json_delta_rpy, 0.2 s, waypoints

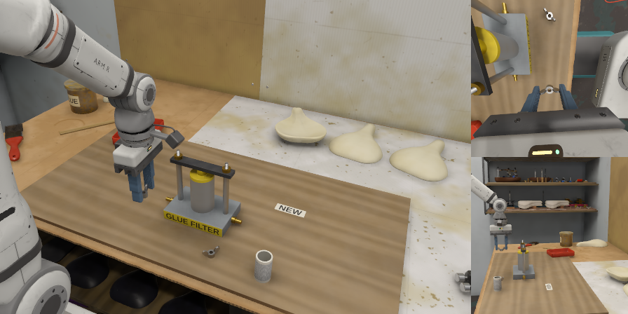R 382 4 136, 0 0 -100, -100 -7 0, 39. Base. Camera -181 -424 657, 79 31 -54, 38 -92 3

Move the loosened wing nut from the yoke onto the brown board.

{"arm": {"position": {"x": -0.1, "y": 0.2, "z": -105.6}, "rotation": {"roll": 0.0, "pitch": -0.1, "yaw": 0.1}, "grip": 0.27}}
